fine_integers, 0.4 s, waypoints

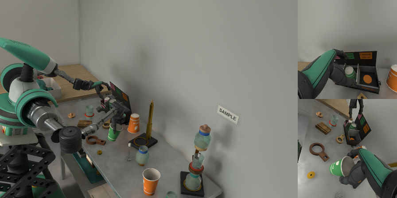R 478 -289 897, 0 0 -100, 55 84 0, 66, tips 15 6 124, 24 87 126, 7 88 125, -10 41 63, -21 40 57. L 586 43 955, 58 -24 -78, -77 -47 -42, 75, tips 15 -2 125, 24 -92 125, 7 -92 126, -10 -40 66, -22 -39 59. Base. Camera -205 -1459 1795, 55 70 -45, 81 -57 10
47818,-28939,89672,9008,30093,-57,6646,1537,609,12429,2368,8748,12553,664,8762,12523,-964,4094,6263,-2149,3952,5659,58571,4312,95476,-24088,15469,-9904,7528,1469,-181,12471,2375,-9226,12549,669,-9191,12571,-1006,-4000,6578,-2155,-3912,5915,0,0,0

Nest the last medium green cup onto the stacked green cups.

48562,-27017,92172,11144,32434,1126,5074,1437,909,12429,2368,8648,12553,664,8462,12523,-972,4008,6380,-2162,4004,5771,52903,-257,96476,-21932,15870,-14299,7544,1474,-170,12470,2371,-9245,12547,675,-9209,12572,-1011,-3990,6577,-2100,-3923,5871,-52,-12,-6
